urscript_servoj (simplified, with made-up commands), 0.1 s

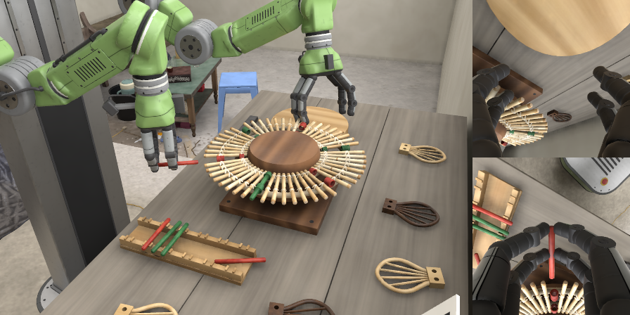R joints -18 -29 67 81 104 165 -8, 402 -95 106, 1 0 -100, -64 77 -1, 2, tips 19 -8 147, 18 10 147, -18 10 147, -18 -9 146. L joints 14 7 35 76 144 134 -5, 574 262 98, 24 -18 -95, 59 81 -1, 99, tips 18 58 147, 18 -57 147, -18 -58 147, -18 57 146. Torso joints 713. Base. Camera 929 -579 537, -50 69 -52, 82 57 -4
right: servoj([-0.3127, -0.5092, 1.1653, 1.4205, 1.8207, 2.8804, -0.1331])
right: rq_move(250)
right: set_thumb([0.019, -0.008, 0.147])
right: set_index([0.018, 0.010, 0.147])
right: set_middle([-0.018, 0.010, 0.147])
right: set_ring([-0.018, -0.009, 0.146])
left: servoj([0.2493, 0.1161, 0.6057, 1.3295, 2.5195, 2.3413, -0.0854])
left: rq_move(54)
left: set_thumb([0.018, 0.058, 0.147])
left: set_index([0.018, -0.057, 0.147])
left: set_middle([-0.018, -0.058, 0.147])
left: set_ring([-0.018, 0.057, 0.146])
set_torso([0.713])
set_base([0.000, 0.000, 0.0000])

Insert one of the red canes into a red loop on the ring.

right: servoj([-0.3181, -0.5177, 1.1748, 1.4143, 1.8309, 2.8802, -0.1107])
right: rq_move(255)
right: set_thumb([0.019, 0.004, 0.141])
right: set_index([0.018, -0.007, 0.139])
right: set_middle([-0.018, -0.007, 0.139])
right: set_ring([-0.018, 0.006, 0.140])
left: servoj([0.2461, 0.1174, 0.6038, 1.3312, 2.5227, 2.3371, -0.0794])
left: set_index([0.018, -0.058, 0.147])
left: set_ring([-0.018, 0.058, 0.146])
set_base([0.000, 0.000, 0.0002])
